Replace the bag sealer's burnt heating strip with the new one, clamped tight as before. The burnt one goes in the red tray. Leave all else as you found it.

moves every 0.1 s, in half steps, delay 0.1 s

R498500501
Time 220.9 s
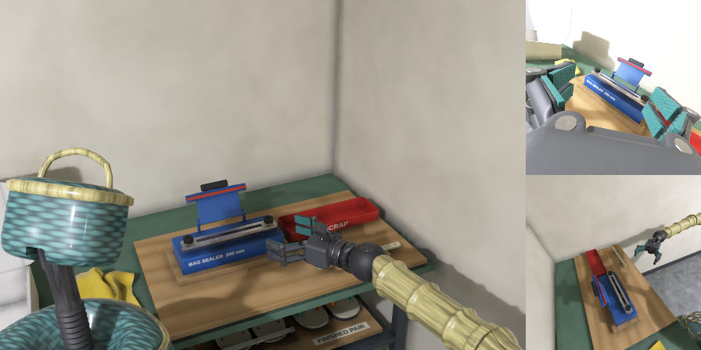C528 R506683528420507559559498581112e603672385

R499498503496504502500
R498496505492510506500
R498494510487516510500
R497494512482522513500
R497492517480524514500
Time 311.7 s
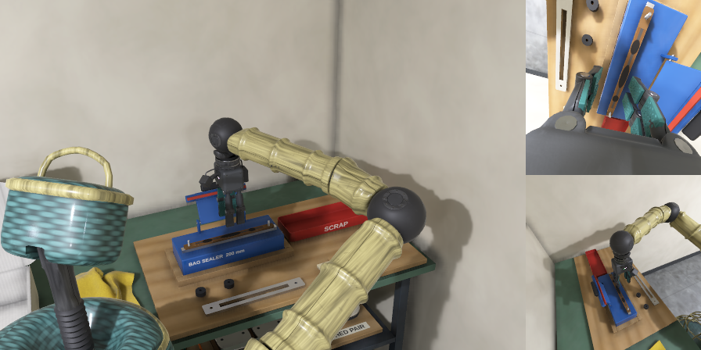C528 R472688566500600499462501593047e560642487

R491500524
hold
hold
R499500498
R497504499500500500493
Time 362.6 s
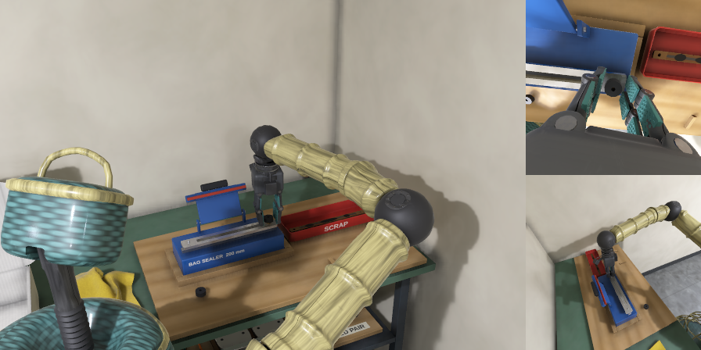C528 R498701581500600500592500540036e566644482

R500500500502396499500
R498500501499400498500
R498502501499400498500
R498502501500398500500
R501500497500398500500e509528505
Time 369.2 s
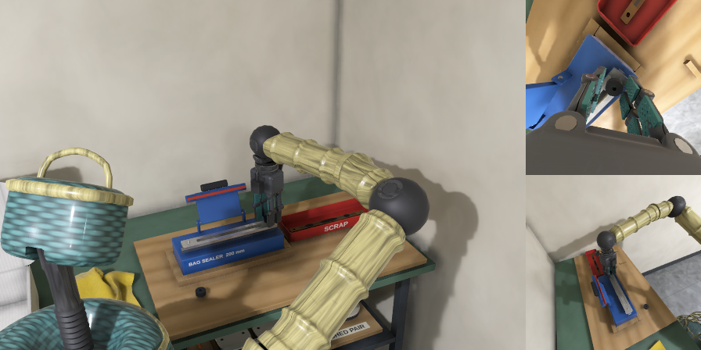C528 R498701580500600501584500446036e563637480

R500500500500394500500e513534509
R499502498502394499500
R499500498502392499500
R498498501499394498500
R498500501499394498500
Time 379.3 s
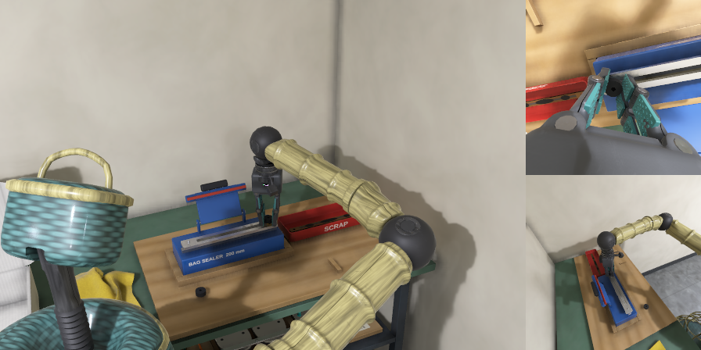C528 R498702580501600500404500529023e569660486

R498498501501602502500
R500498500499600503500e498486496
R500498500499600503500
R500498500501604502500
R498498501500604500500
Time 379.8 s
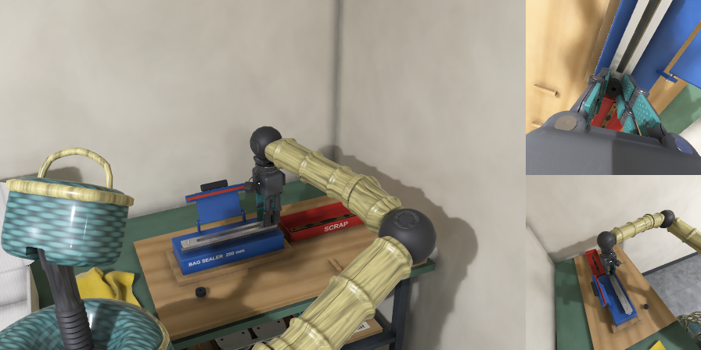C528 R498702580500600500469500595023e569654484

R498498501500604500500e497482495
R498498501501606502500
R500498500501606502500
R500498500501606502500
R498498501500606500500
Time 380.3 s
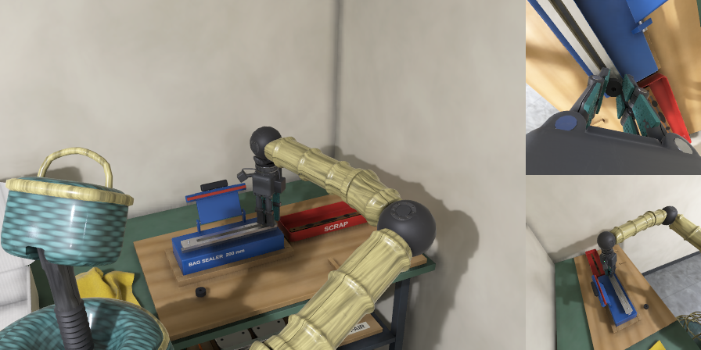C528 R498702580500600501563499578023e567648483

R498498501498606501500e493480494
R498498501499606503500
R498498501499606503500
R498498501501606502500
R498498501501606502500
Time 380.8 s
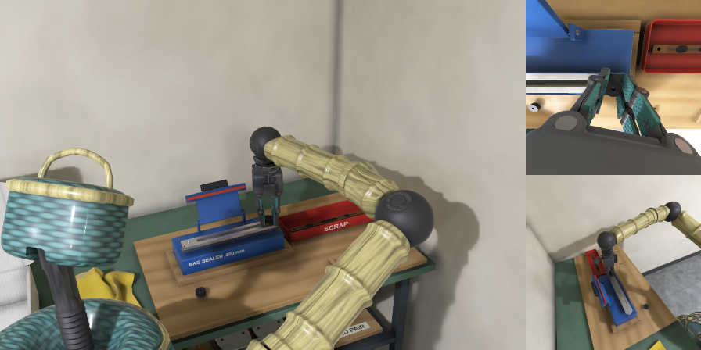C528 R498702580501600501599500490023e565641481

R498498501499606503500e490476493
R498498501499606503500
R498498501501606502500
R498498501501606502500
R497498499501604502500e488472492
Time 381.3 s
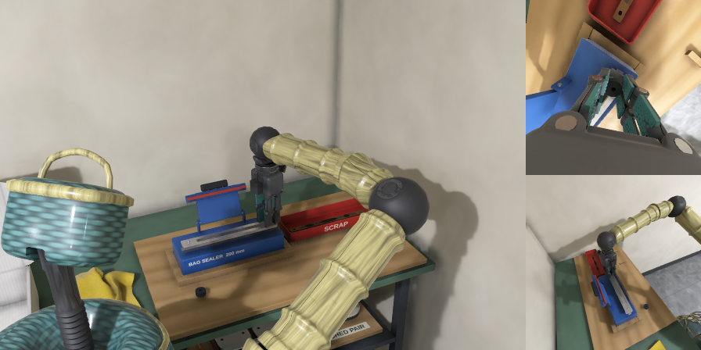C528 R498702580500600500545500411023e561632479

R497498499501584502500
R497498499501556502500
R498498501500542500500
R498496501500538500500
R497496499501540502500
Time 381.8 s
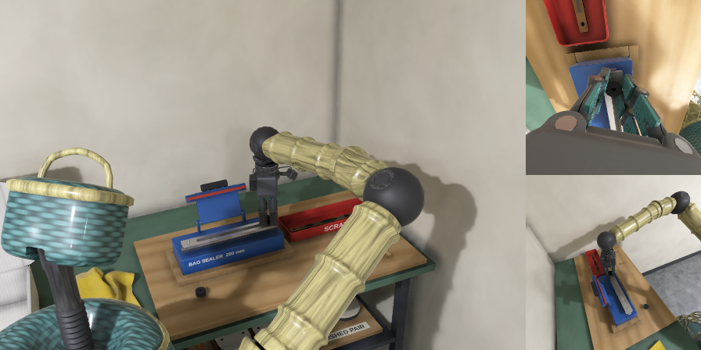C528 R498702580500600500491500400023e558627478

R497496499501538502500
R497496499500526500500
hold
R497498499500504500500
hold
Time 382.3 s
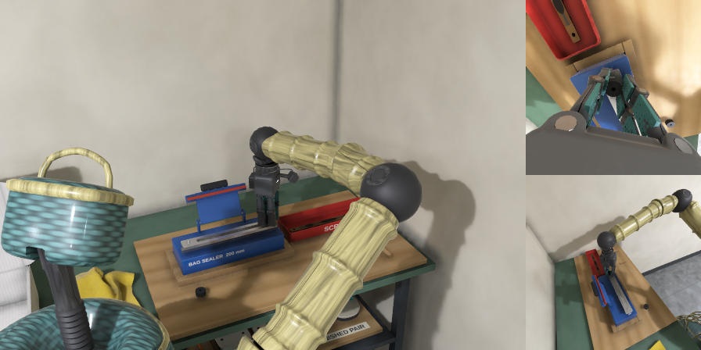C528 R498702580500600500472501404023e557625478

R497498499500502500519
hold
hold
hold
R500498500
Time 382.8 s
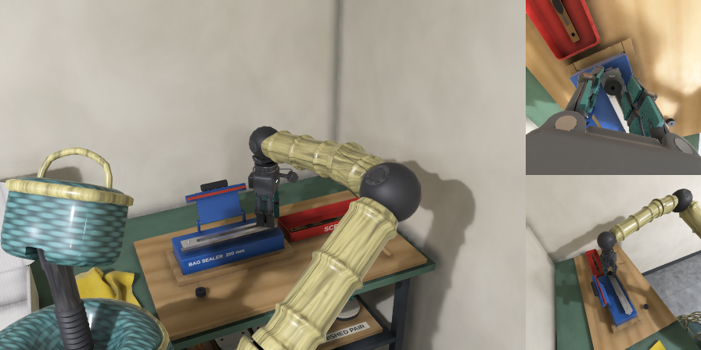C528 R498702580500600500472501404042e557625478

R500480500
R499460498500496500500
R481458478500470500500
R457472454500436500503e514502487
R443488438499416498503e519512489
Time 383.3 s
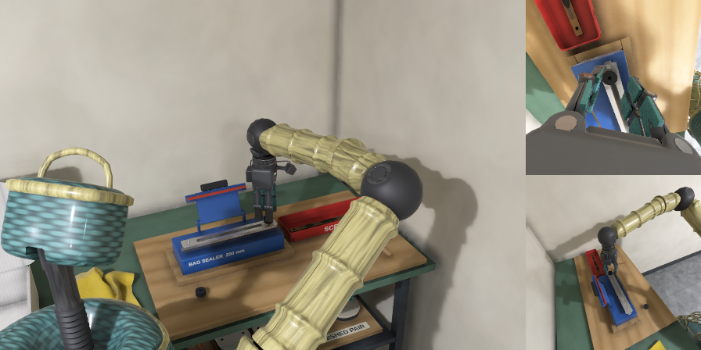C528 R494694575500600501495501400045e558624475

R441496435499408498500
R438500432500406500500
R437502430498406501500
R438502432498406501500
R438502432498404501500e512524508
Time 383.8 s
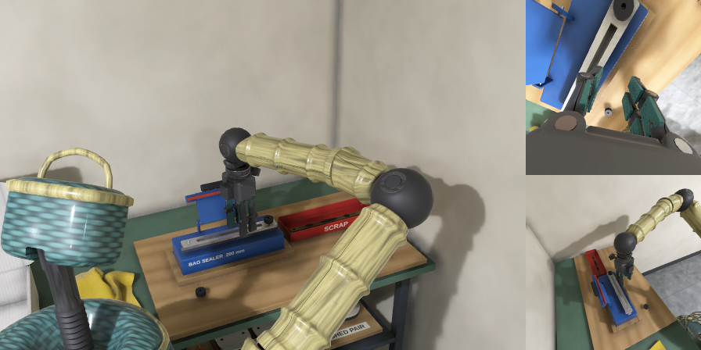C528 R477694557501600501574500433045e562627473

R438502432498404501500e509524511
R438502432498404501503e504520514
R441504435498406501500e501520517
R446506439500404500500e498524521
R455510450500404500500e500530524
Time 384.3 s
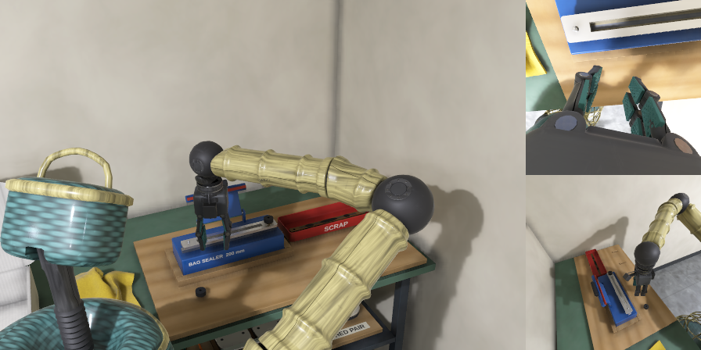C528 R461695539501600501599499517048e563632477

R465514461498404501500
R475518474498406501500
R480520481498406501500
R484520485498404501500e504546527
R489524490500404500500e505552526
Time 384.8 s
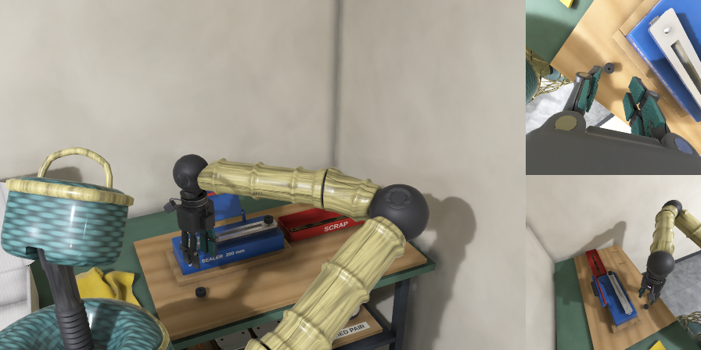C528 R454699532500600500547500588048e563642484

R495526494500406500500e506550522
R497526497500406500500e507548519
R498526496500404500500e507550519
R499526498500404500500
R500526500500404500500
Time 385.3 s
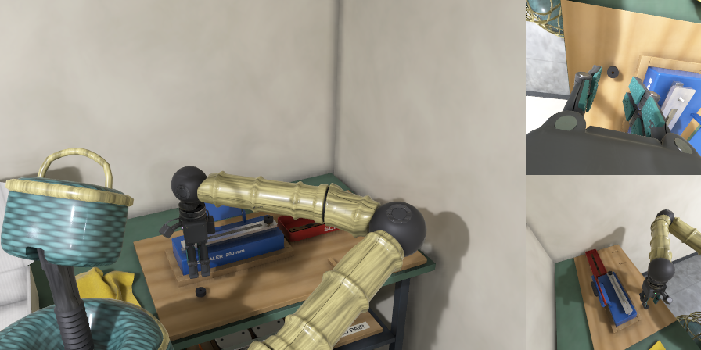C528 R453707531500600500460500592048e565656489

R499526503500406500500
R498528501500406500500e502546514
R500524500502412499500e503544512
R500520500502428499500e502536510
R500514500500448500500
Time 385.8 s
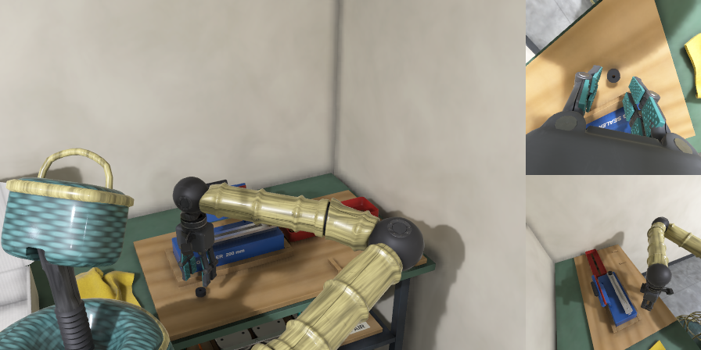C528 R453713531500600500406500534048e566667492

R497508499500470500500
hold
hold
hold
R499514498500500500495
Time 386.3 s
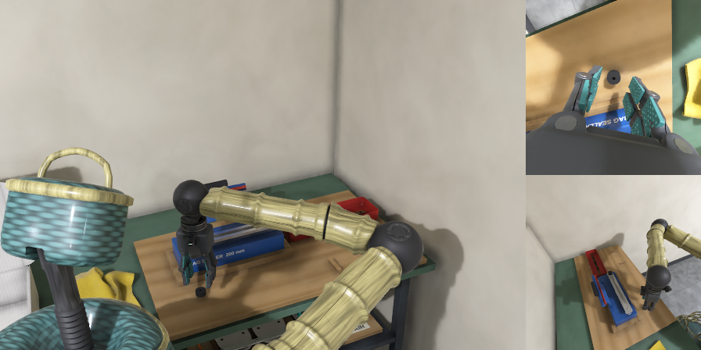C528 R453714531500600500402500521048e566668493

R499530498500500500494
R499536498
R499534498
R500530500
R500526500
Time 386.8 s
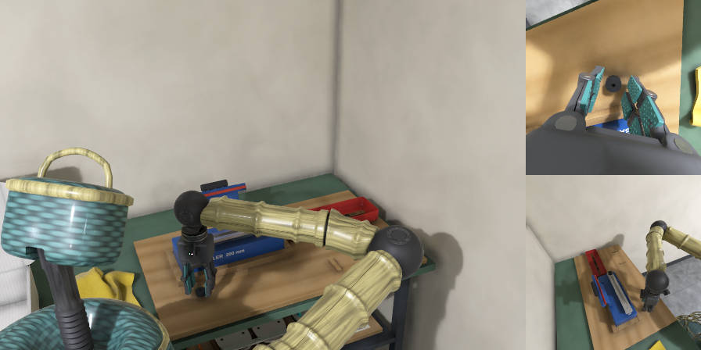C528 R453723531500600500402500521042e566672493

R499516498
hold
hold
R498498501500500500460
R498500501500500500460
R500500500500500500461
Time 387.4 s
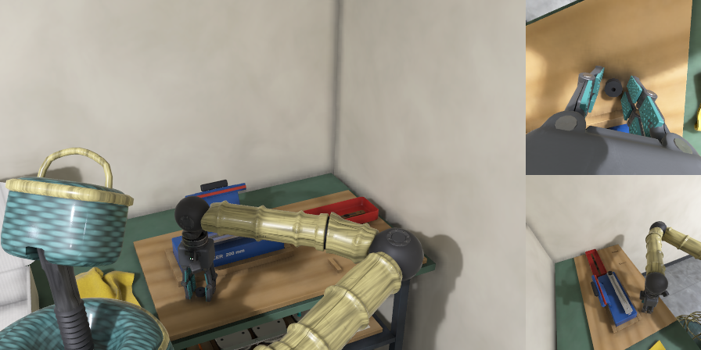C528 R453725531500600500402500521030e566673494

hold
R500496500
R500480500500498500500
R500460500500494500500e497488499
R500436500500484500500
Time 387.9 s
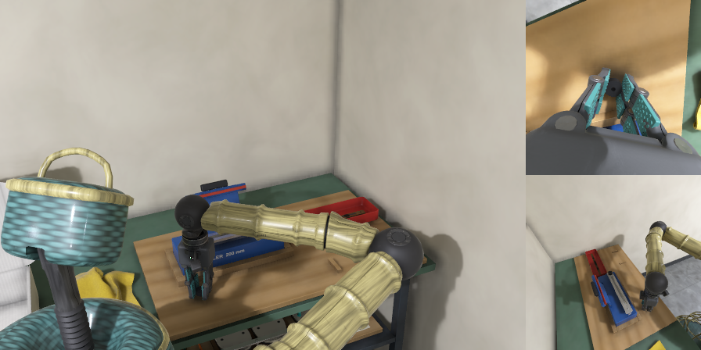C528 R453722531500600500402500520023e566672493

R498420501500474500500
R496412506500468500500
R491416515499466498500e480466509
R485430535499466498500e471480522
R479448554500466500500e464464521
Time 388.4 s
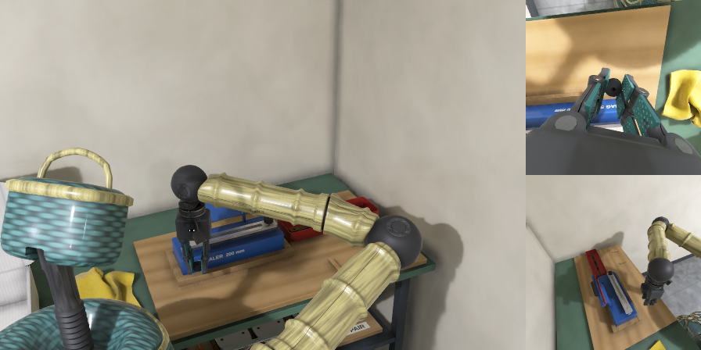C528 R452701533500600500400500493023e562663495

R474468572500468500500e457456522
R468482583502468499500e450476534
R467494586502470499500
R471500580503474501500
R478506557503482501500
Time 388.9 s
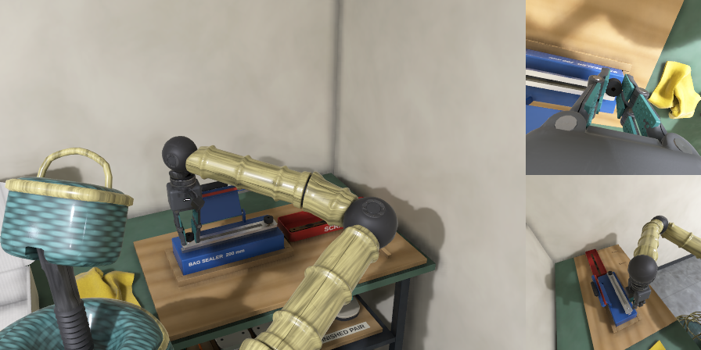C528 R444694554500600499407500465023e549658504

R487514535502490499500
R494512516
R498504505501498502500
hold
hold
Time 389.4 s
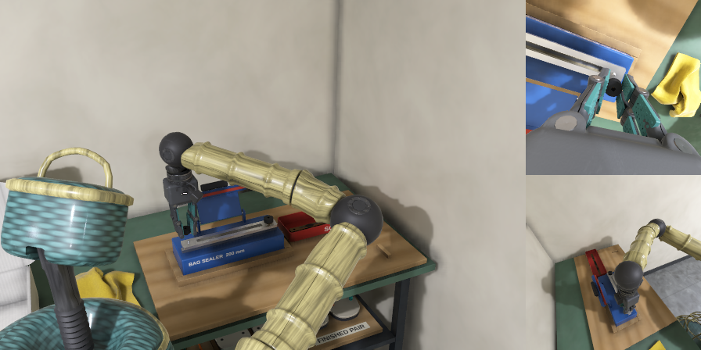C528 R442696560500600500409500457023e547659506

R499500498
R503504497
R504506494
R504508494
R504508494
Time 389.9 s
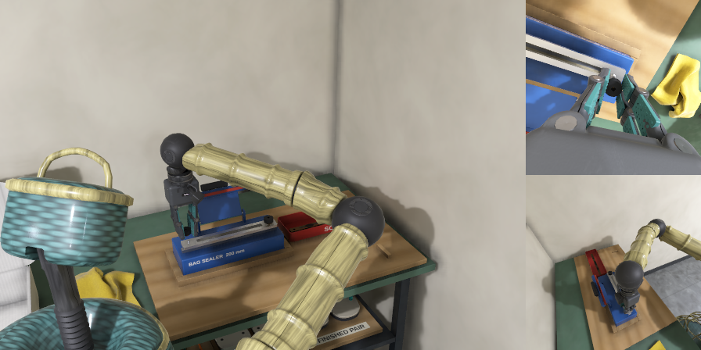C528 R443697559500600500409500458023e548660506

R504510494
R504510494
R501510497
R500510500
R500510500
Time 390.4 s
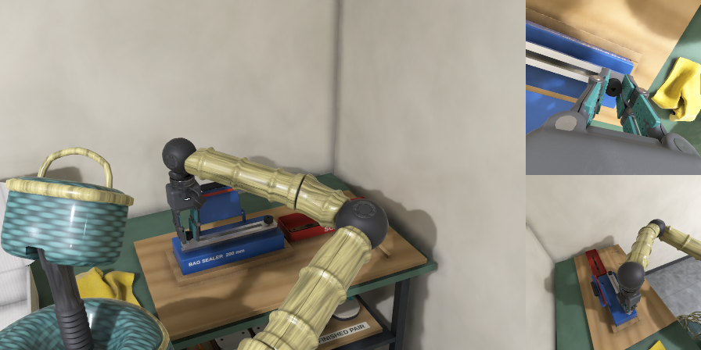C528 R443699558500600500409500458023e549661505

R500510500
R499510498
R500508500
R500500500
hold
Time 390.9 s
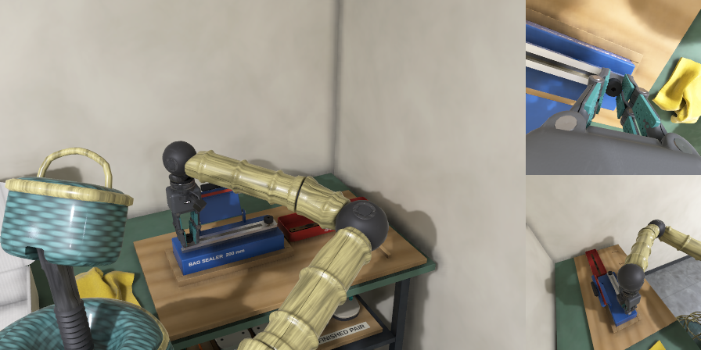C528 R443701558500600500409500457023e549662505

hold
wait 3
R500500500499544498500
R500500500499586498500
R500500500499602498500
R500500500499602498500e498474492
